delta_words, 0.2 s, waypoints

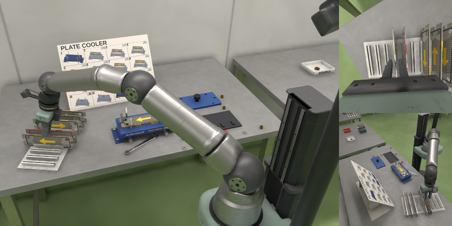R -454 772 975, -26 97 2, 7 0 100, 16. Camera 856, 1 57 82, 100 -2 0

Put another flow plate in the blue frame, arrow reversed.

R down 19 tipaway 0
